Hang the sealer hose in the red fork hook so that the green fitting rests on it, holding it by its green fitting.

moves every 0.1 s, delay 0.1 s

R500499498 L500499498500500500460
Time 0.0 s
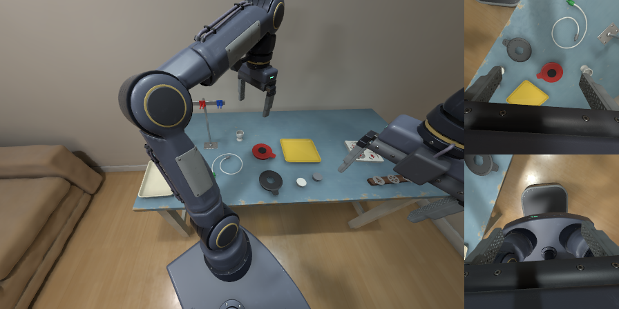C550 R564567288500600500560500420110e560532214 L515575370500600500440500580110e467536311

L496505498500497500460
L490514498501493500460
R499500499 L481526498501488500500
L475536498502484499460
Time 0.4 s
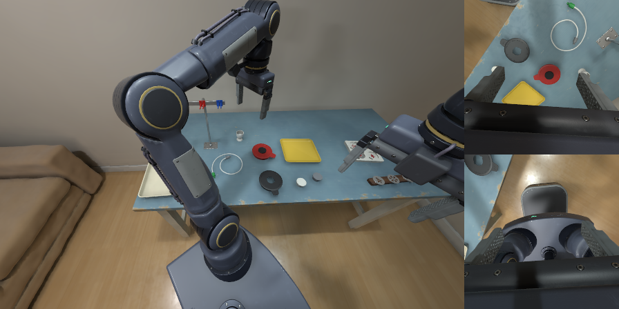C550 R564567288500600500560500420110e560532214 L513579369500600500435500576095e466536310

L471543497502481499460
L470545497501481499467
L472545498501481500500
L473545498502481500500
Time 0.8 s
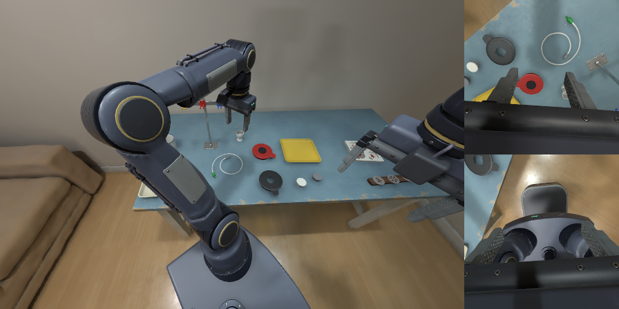C550 R564567289500600500560500420110e560532214 L501597369501600502417499556058e459536302

L473545498502481500500
L473546497502481499500
L475546498502482499500
L475548498502481500500
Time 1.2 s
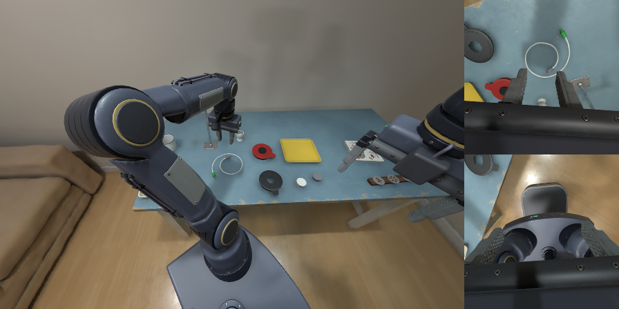C550 R564567289500600500560500420110e560532214 L490617369500600504405499532040e458536298

L477549498501481500500
L479548498501482500500
L479550498502481500500
L481550498502481500500
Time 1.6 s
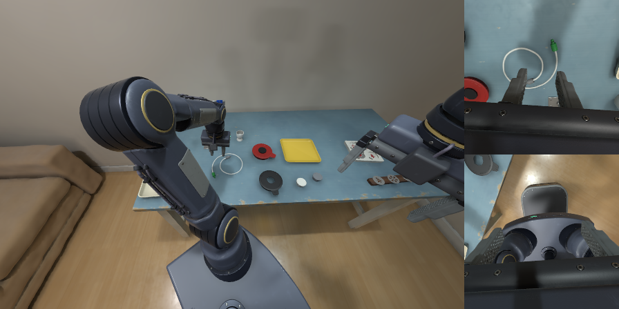C550 R564567289500600500560500420110e560532214 L481638368499600506400499505040e462535302

L484550498502481500500
L487551499502481499500
L491545499502483499500
L495535499502486500500
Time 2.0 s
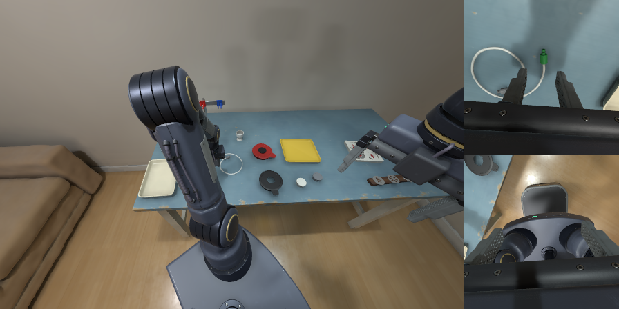C550 R564567289500600500560500420110e560532214 L474662368498600508403500474040e472538321

L498520499501492500500
L499508498
L499500499501499500500
hold
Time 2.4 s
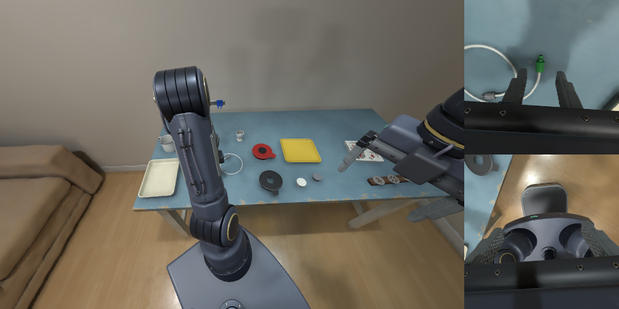C550 R564567289500600500560500420110e560532214 L473668368497600508405500467040e474540326

hold
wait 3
L501498498
hold
hold
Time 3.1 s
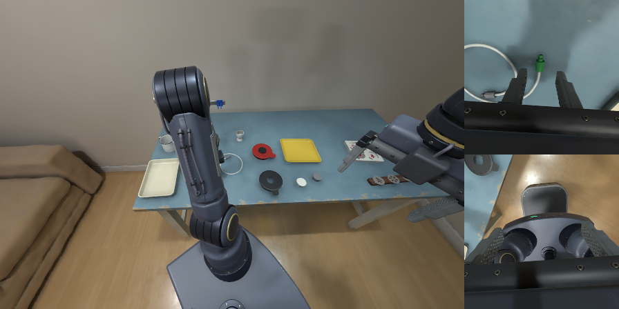C550 R564567289500600500560500420110e560532214 L474667368497600509406500467040e474540326

L500501499
L499510503
L498520507499501500500
L497532509
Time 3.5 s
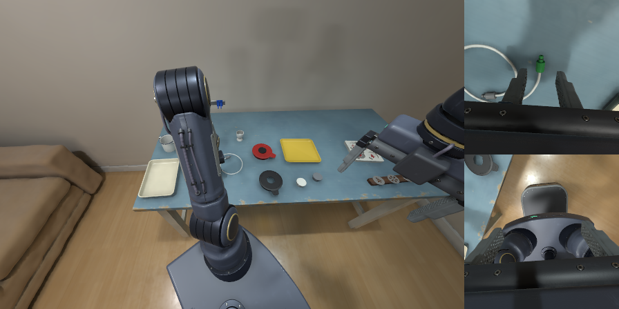C550 R564567289500600500560500420110e560532214 L474669368497600509406500467040e475541328

L498538507
L498532504
L499519501
L499509500
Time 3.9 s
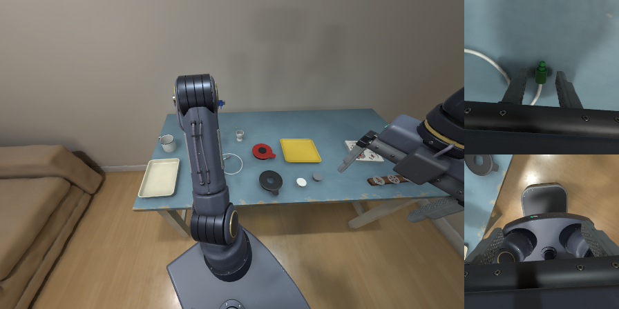C550 R564567289500600500560500420110e560532214 L473683371497600507405500468040e477550342

L500505499
hold
L500500499
hold
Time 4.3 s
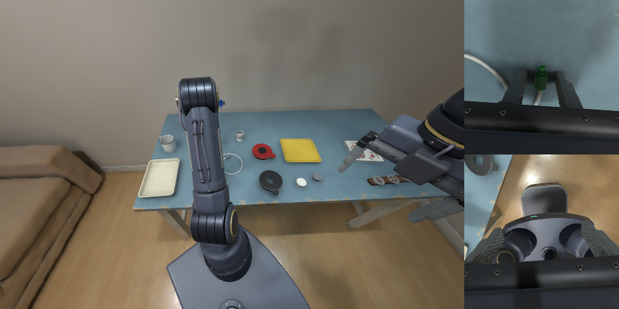C550 R564567288500600500560500420110e560532214 L473686372497600508405500468040e477552345

L500499499500500500460
hold
hold
hold
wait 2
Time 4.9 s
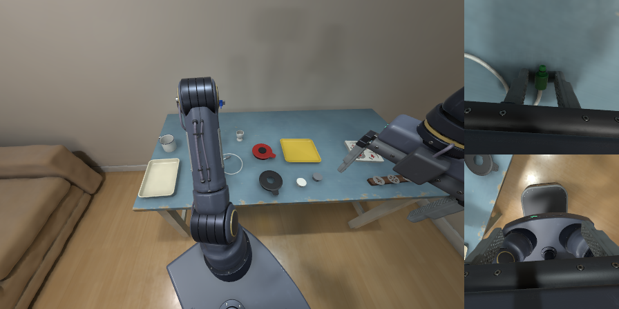C550 R564567289500600500560500420110e560532214 L473686372497600507405500468029e477552345

hold
hold
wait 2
L500493499501496497500
L501486499501492493500
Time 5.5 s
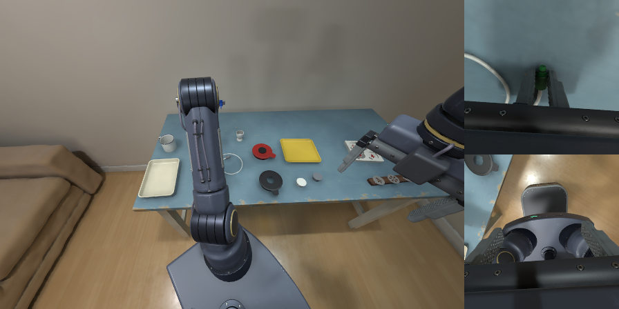C550 R564567289500600500560500420110e560532214 L473686372497600507405500467017e476552344

L502478499500489489500
L502473500500487487500
L502470501501486487500
L502469501501485486500
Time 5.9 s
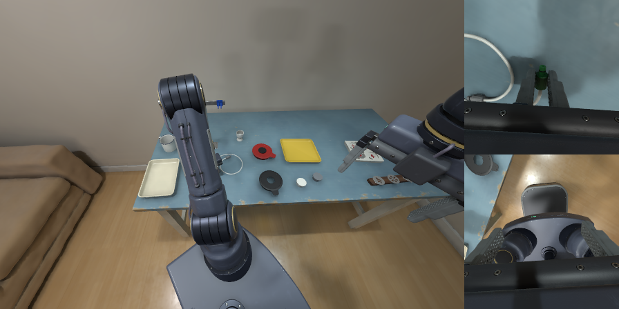C550 R564567288500600500560500420110e560532214 L473678372509599508412512454017e469548337

L502470501501485486500
L501471503501484486500
L501471503500485486500
L500471502500485486500
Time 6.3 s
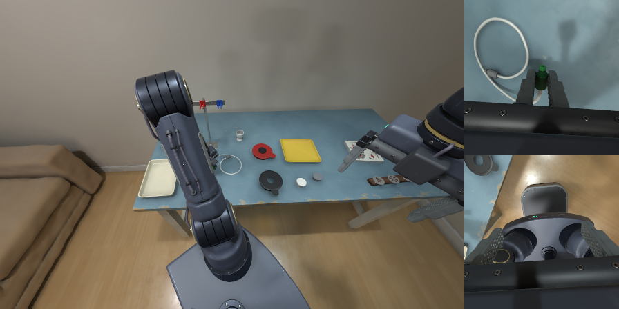C550 R564567289500600500560500420110e560532214 L474666373526596514428528436017e465542326

L500471502501485486500
L500472503501485486500
L499472503501485486500
L499472503501485486500
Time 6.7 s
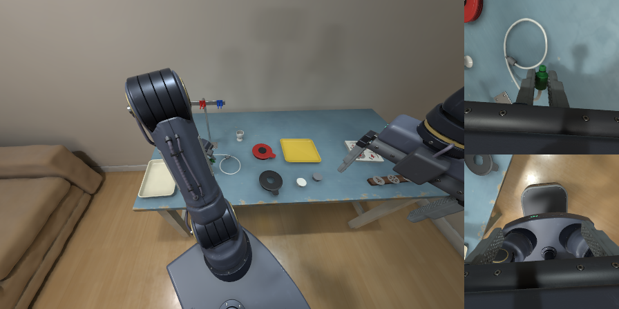C550 R564567289500600500560500420110e560532214 L474653375542588523454542422017e466538317

L499473503500485486500
L499473504500485486500
L498473504501485486500
L498473504501485487500
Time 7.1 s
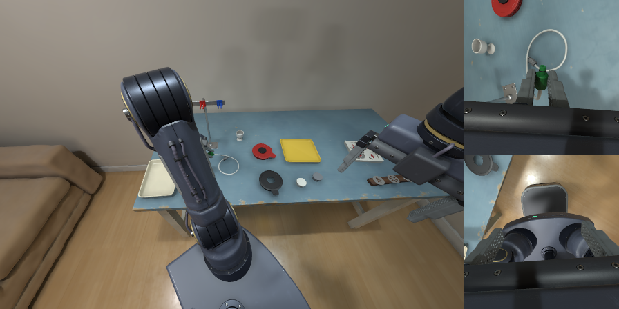C550 R564567289500600500560500420110e560532214 L473642377553578534481549415017e468536313

L498473504501485486500
L498474503501486486500
L498474504501485486500
L497474504500485487500
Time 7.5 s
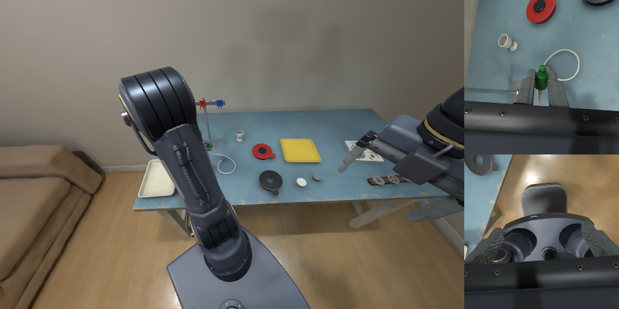C550 R564567289500600500560500420110e560532214 L473631379558566547510551415017e471534308

L497474504500485487500
L497475504501485487500
L497475504501485486500
L496475504501485486500
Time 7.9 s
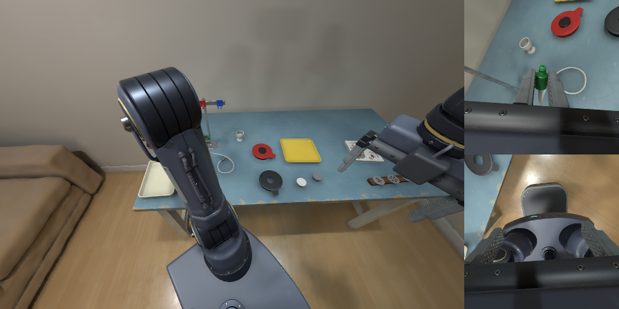C550 R564567289500600500560500420110e560532214 L471622381559557558535547419017e473533305

L496476504501486486500
L496476504501485486500
L495476504501485487500
L495477504501485487500e512498488
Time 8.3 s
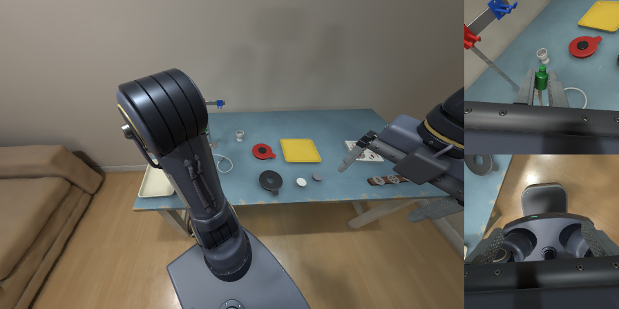C550 R564567289500600500560500420110e560532214 L470612383555544571560538430017e476532300

L495478504501485487500
L495478504501485486500
L495478503501486486500
L494478503501485486500
